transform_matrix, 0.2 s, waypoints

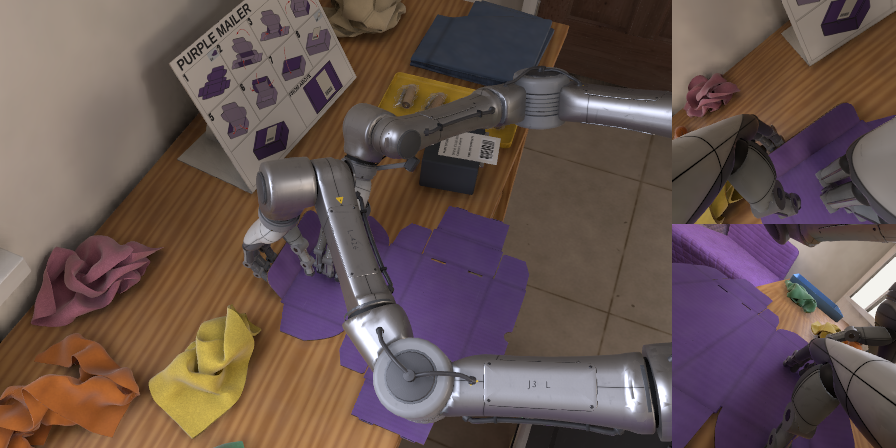R 681 36 795, 2 3 -100, 1 100 3, 104, tips 9 -12 132, 25 113 135, 7 112 134, -12 113 131. L 745 139 833, -42 0 -91, -91 0 42, 61, tips 12 -13 134, 25 -90 135, 6 -91 136, -11 -91 131. Base. Camera 364 771 1832, 27 -58 -77, -91 -41 -1
right matrix: -1.000 0.010 0.015 0.681 0.011 0.999 0.034 0.036 -0.015 0.034 -0.999 0.795; gripper: 0.104; thumb: 0.009 -0.012 0.132; index: 0.025 0.113 0.135; middle: 0.007 0.112 0.134; ring: -0.012 0.113 0.131
left matrix: -0.001 -0.906 -0.423 0.745 -1.000 0.002 -0.003 0.139 0.004 0.423 -0.906 0.833; gripper: 0.061; thumb: 0.012 -0.013 0.134; index: 0.025 -0.090 0.135; middle: 0.006 -0.091 0.136; ring: -0.011 -0.091 0.131
base: 0.000 0.000 0.000

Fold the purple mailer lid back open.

right matrix: -1.000 0.014 0.002 0.680 0.014 1.000 0.023 0.035 -0.001 0.023 -1.000 0.782; thumb: 0.009 -0.009 0.133; index: 0.025 0.112 0.135; middle: 0.006 0.113 0.135; ring: -0.011 0.113 0.131
left matrix: -0.010 -0.909 -0.417 0.732 -1.000 0.009 0.003 0.139 0.001 0.417 -0.909 0.842; gripper: 0.058; thumb: 0.012 -0.012 0.134; index: 0.025 -0.086 0.135; middle: 0.006 -0.088 0.135; ring: -0.011 -0.089 0.131
